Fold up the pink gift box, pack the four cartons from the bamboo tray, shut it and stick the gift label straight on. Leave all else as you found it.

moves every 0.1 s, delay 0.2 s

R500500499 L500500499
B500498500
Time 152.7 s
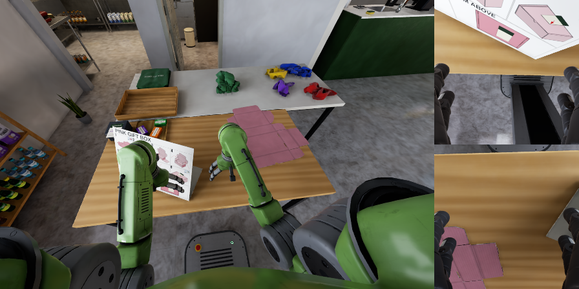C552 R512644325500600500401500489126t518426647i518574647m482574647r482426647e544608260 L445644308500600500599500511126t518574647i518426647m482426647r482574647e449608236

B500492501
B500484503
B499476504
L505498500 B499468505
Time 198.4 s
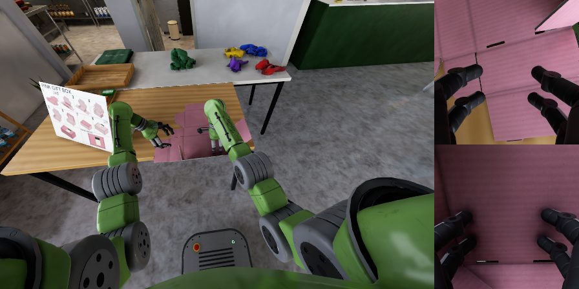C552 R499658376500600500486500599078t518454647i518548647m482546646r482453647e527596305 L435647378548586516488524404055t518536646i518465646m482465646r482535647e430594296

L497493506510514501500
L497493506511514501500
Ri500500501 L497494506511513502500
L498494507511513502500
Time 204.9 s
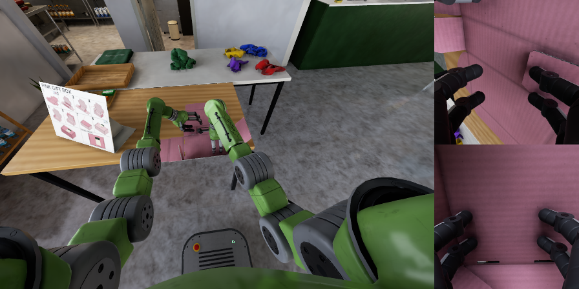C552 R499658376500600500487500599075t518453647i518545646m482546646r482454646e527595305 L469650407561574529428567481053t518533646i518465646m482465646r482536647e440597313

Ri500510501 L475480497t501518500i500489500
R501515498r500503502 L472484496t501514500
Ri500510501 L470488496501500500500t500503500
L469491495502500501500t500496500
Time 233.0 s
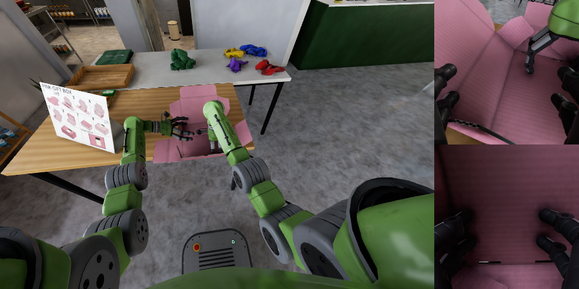C552 R498659375500600501486499599075t518454646i518545646m482545646r482453646e527603304 L461641391589537528533491406116t519567647i518434647m482431646r482566647e430604303

Rr500506503 L500493482498503491500m500503501
Rm500504500 L501494481498503490500
Ri500508500 L500497479499504491500m500504501
Rr500506502 L500499477500505491500m500505501
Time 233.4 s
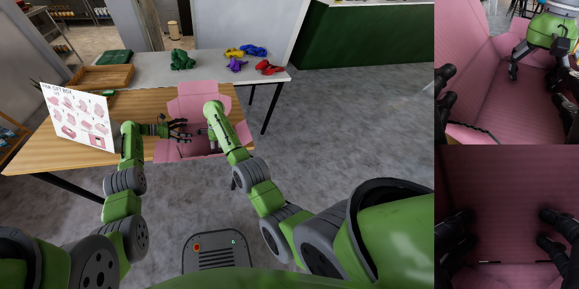C552 R498659375501600500486500599075t518454646i518545647m482545647r482453647e527602305 L461637384593526524528485405116t519566647i518434647m482430646r482566647e429606299

Ri500508501m500504500 L500502478501505490500m500506501
Rm500503500 L499505480501505490500
Ri500508501 L499506483500505492500m500504501
L499507486500504493500m500503501
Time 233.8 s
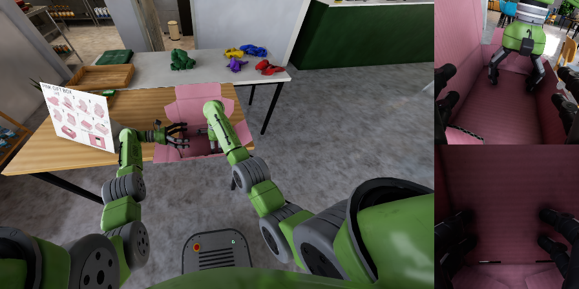C552 R498659375501600500486500599076t518454646i518545647m482547647r482453647e527602305 L461636374597513518520484403116t519566647i518434647m482433646r482566647e428608295

Rm500498500 L500506492
Ri500509500m500497500r500507501
hold
hold
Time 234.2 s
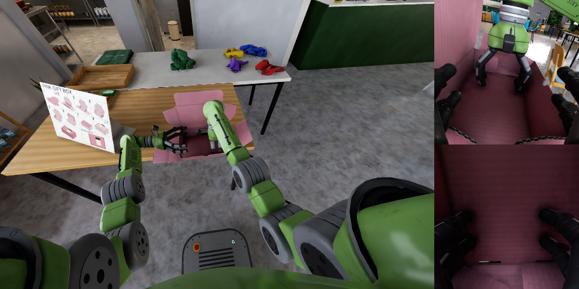C552 R498659375500600500486500599076t518454646i518545647m482549647r482453647e527602305 L460637369599506514515485402116t519566647i518434647m482435647r482566647e427609294

R500501502 L501503501498500499500m500501500
Rm500497500 Lm500501500
Ri500505500r500503501 Lm500499500
Ri500496500m500499500r500498500
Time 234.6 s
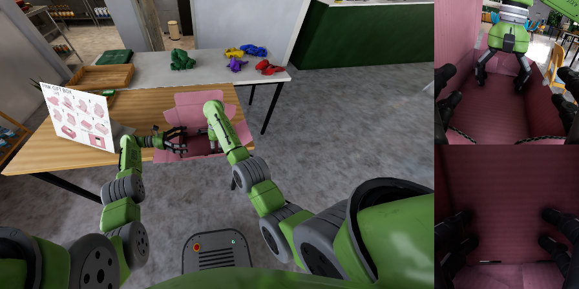C552 R498658375500600500486500599081t518454646i518551647m482547647r482458647e527602304 L460636369599506514515485402116t519566647i518434647m482437647r482566647e427609293

Ri500493500 Lm500494499
R501502498r500497499 Lm500495499
Rr500496499 Lm500495499
R501500500500500500500i500498500r500495500 Lm500495498
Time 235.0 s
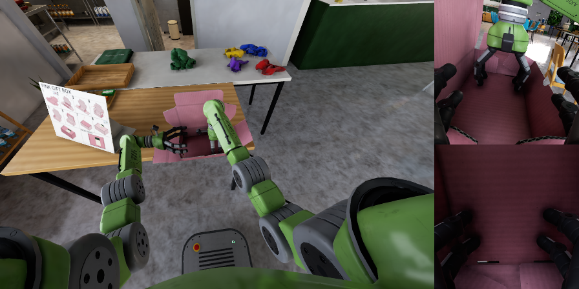C552 R498658375500600500486500599079t518454646i518549647m482546647r482458647e527602304 L460636369599506514515485402116t519566647i518434647m482436648r482566647e427609292

hold
Ri500498500
R500500499r500500499 Lm500495498
Rr500501500
Rt500499500i500501500m500502500r500499500 L501504499500501500500t500494500i500505500m500504499r500494500
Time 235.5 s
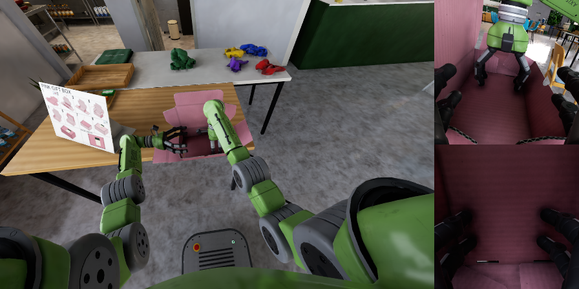C552 R498658375500600500486500599077t518453646i518547647m482546647r482453647e527602304 L460636369599506514515485402116t519566647i518434647m482435647r482566647e427609292

Rr500498500 L501507498504501501500t500489500i500511500m500510500r500489500
L501507498505501501500t500489500i500512500m500512500r500488500
Rt500499500i500502500 L501506499503501500500t500492500i500512500m500512500r500488500
R501496499 Lt500495500i500512500m500512500r500488500
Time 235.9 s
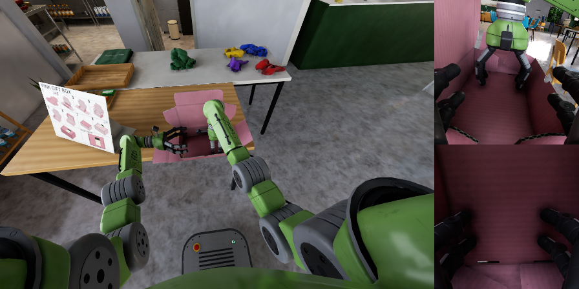C552 R498658375500600500486500599078t518453646i518547647m482547647r482453647e527602303 L460638368599507514515490402101t519558647i518441647m482442647r482559647e428610292

R501490500i500502500 L501503500t500496500i500512500m500512500r500488500
R500477502i500501500 L501503500t500495499i500512500m500512500r500488500
R500461506 Lt500493500i500512500m500512500r500488500
R503452508501497500500 L502503500t500492500i500512500m500512500r500488500
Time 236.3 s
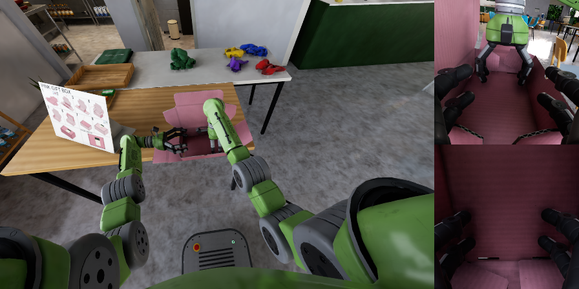C552 R498656375500600500486500599080t518452646i518548647m482547647r482452646e527601303 L460638369599507513514493401080t519551647i518455647m482453646r482546646e427610292

R508453506503492500500 L501503500t500491500i500512500m500512500r500488500
R513461503504487500500 L501503500t500491500i500512500m500512500r500488500
R516472501504485500500 Lt500489500i500511500m500512500r500488500
R517479499505483500500 L502503499498500500500t500488500i500505500m500512500r500495500
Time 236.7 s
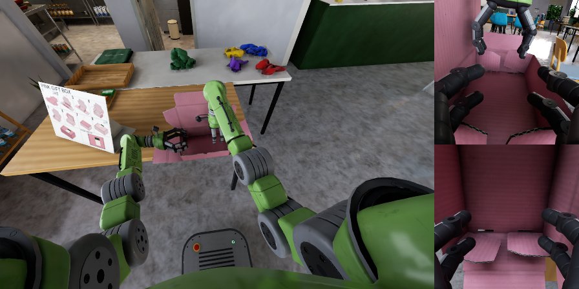C552 R500636378500600503478497598080t518452646i518548647m482547647r482452646e527591305 L460638369599507513514493401057t519541647i518469647m482465647r482533647e427609293

R518483499505483499500 L501503500t500488500i500504500m500505500r500495500
R518485498505483499500 L501503500498500499500t500489500m500505500r500496500
R518486498505483500500 L501503500t500494500i500502500m500504500
R518486498505483500500e509508496 L502503500t500498499i500503499m500503499e499499503
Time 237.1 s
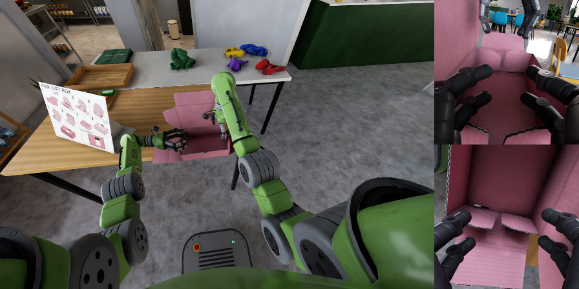C552 R507627378499599510455490589080t518452646i518548647m482547647r482452646e530591303 L460638370599507513514492401035t519527647i518476647m482474647r482525647e427609294

R519487498505483500500e510506495 L502503500t500499499i500503499m500504499r500496499
R520488498505484500500e511502492 L501503500t500499500i500501500m500503500r500499500
R521490497505484501500 L501503500i500499500r500499500
R522492496505483501500 L501504500498500499500
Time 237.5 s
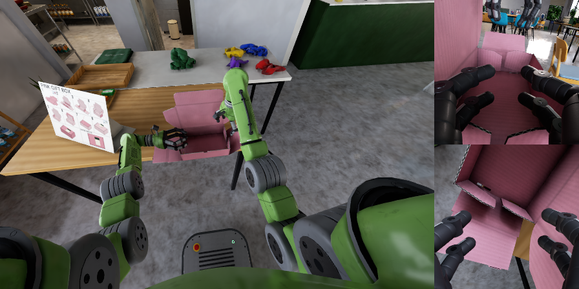C552 R515621377495598518434483573080t518452646i518548647m482547647r482452646e535593300 L460638371599507513514492401028t519523646i518479646m482478646r482522646e426608295

R523493496504483501500 L502504501
R524494496504483501500
R525496496505484502500 L501504500
R525498495505483503500 L501505500m500498500
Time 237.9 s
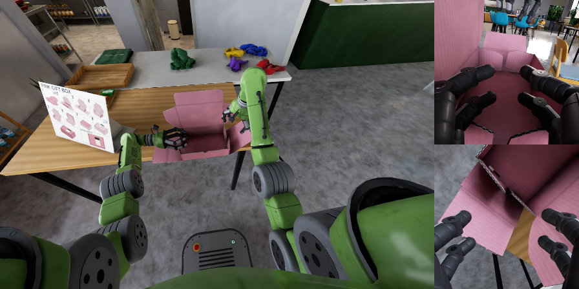C552 R524617376488597523418478553080t518452646i518548647m482547647r482452646e540595296 L459638372599507514514491401028t519522647i518478646m482480646r482522647e426608296

R526498495504483502500 L501505500500501500500m500497501
R526498495504483502500 L501506500501501500500m500496501
R526499495505484503500 L501507500502500499500m500495501r500499500
R525501496505484504500 L501507499502500499500m500494501
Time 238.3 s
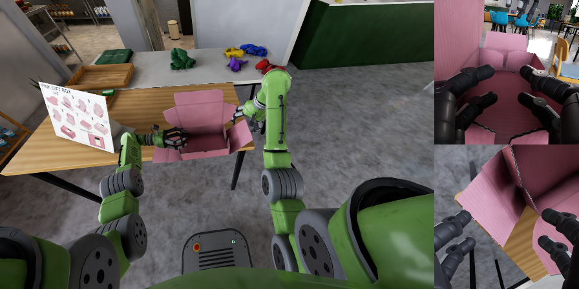C552 R534616374479594526409472529080t518452646i518548647m482547647r482452646e546598293 L459638373599508513514493401028t519522647i518478646m482481646r482522647e425607297

R526504498505484505500 L501507498502501500500m500493501
R525509503505486507500 L501508498502501500500m500492501
R524516508504489511500 L502508498503501499500m500492501
R520524512503492514500e512505504 Lm500492501r500502500e501510499
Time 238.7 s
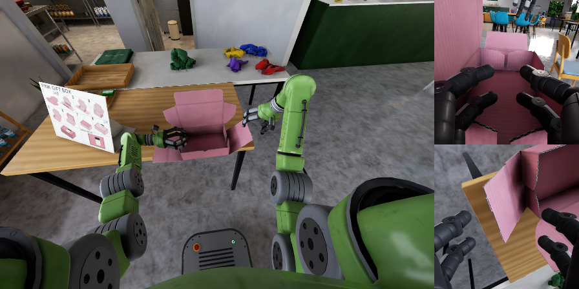C552 R545617373466590527407464504080t518452646i518548647m482547647r482452646e553600292 L459639373599508514514498401028t519522647i518478646m482481646r482520646e425608298

R516529516503496516500 L502509497
R513531518503499517500 Lr500504500
R511532519502500517500 L501509497m500493501r500505501
R509530517502501515500 Lm500494500
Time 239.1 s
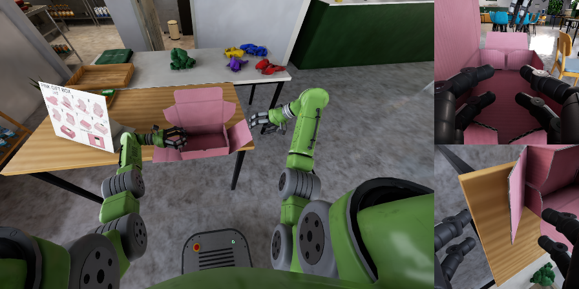C552 R553627379445579526417445492080t518452646i518548647m482547647r482452646e561602294 L459638373599508514514501401028t519522647i518478646m482478647r482519646e425610297

R507524514502501513500 Lr500506501
R505516509501501508500
Lm500494501r500505501
Lr500505501
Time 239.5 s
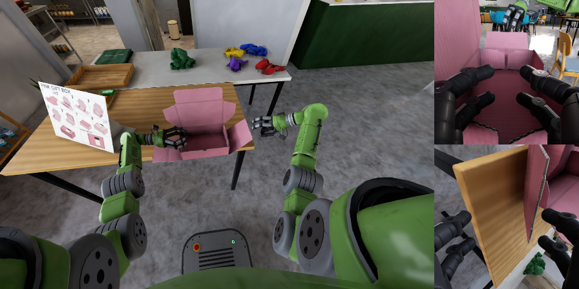C552 R556638385429565528431428491080t518452646i518548647m482547647r482452646e567607298 L459638373599508514514501401028t519522647i518478646m482478646r482521646e425609297

hold
R499500500500500500500 Lr500505500
hold
hold
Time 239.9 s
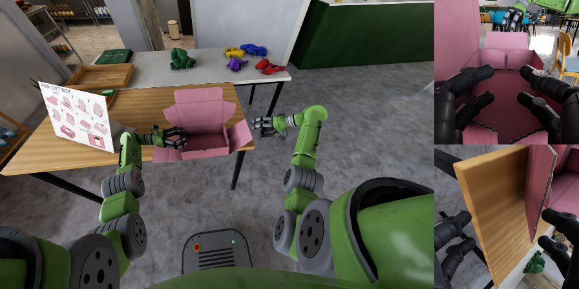C552 R557639385429564529431428491080t518452646i518548647m482547647r482452646e568607299 L459638373599508514514501401028t519522647i518478646m482477647r482522647e425609297

Lm500496501
R499500500
R497501501
Lr500504501
Lm500497500
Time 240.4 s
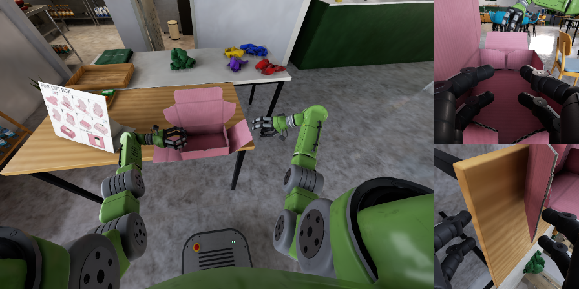C552 R556639386429564529432428491080t518452646i518548647m482547647r482452646e568607299 L459638373599508514514501401028t519522647i518478646m482477647r482522646e425609297

hold
hold
R499514502t500505500i500495500m500495500r500505500
R497528503t500511500i500489500m500489500r500511500 Lr500502500
R490530502t500512500i500488500m500489500r500512500
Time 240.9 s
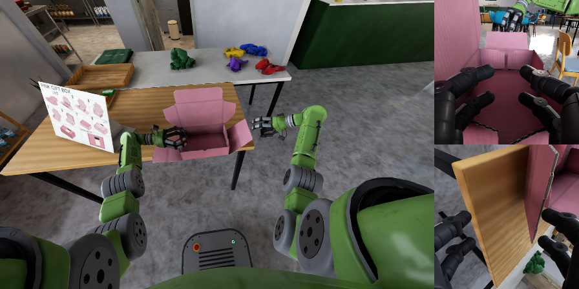C552 R556639386429564529431428491080t518452646i518548647m482547647r482452646e568608299 L459638373599508514514501401028t519522647i518478646m482478647r482523647e425609297

R484522500500500498500t500503500i500494500m500494500r500507500 Lm500497500
R476502497500499494500t500512498i500481497m500481497r500520497
R469482495499498490500t500501500i500499500m500499500r500501500 Lm500497501
R465470495498497485500t500510499i500487498m500487498r500512498
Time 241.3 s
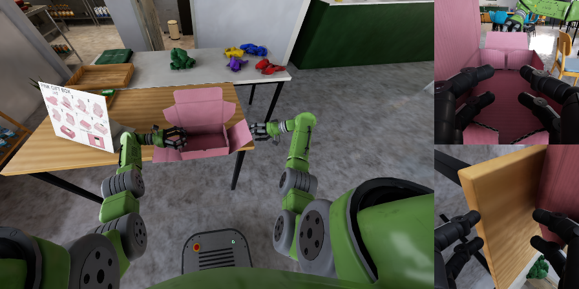C552 R551650386430565528430429491060t518462646i518538647m482537647r482463646e566612298 L458638373599508514514501401028t519522647i518478646m482478646r482523647e425609297

R465468495498497483500t500497501i500506501m500507501r500493501 Lr500502500
R467472495499497482500t500497501r500495501
R470478495499496482500i500508501
R472481497500495482500i500506500 Lr500502501
